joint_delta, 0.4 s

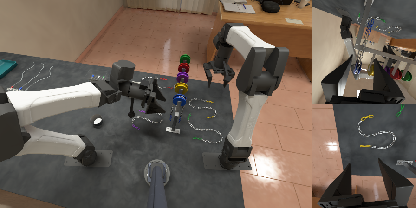R joints 2 31 69 86 92 0, 398 -297 112, -10 -4 -99, -4 100 -4, 75. L joints 42 -17 137 -4 41 -14, 230 -19 169, -7 -96 -27, 99 -5 -10, 60. Camera -88 2 635, 57 1 -82, 2 -100 0

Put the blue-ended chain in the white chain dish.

L514526491474484490500
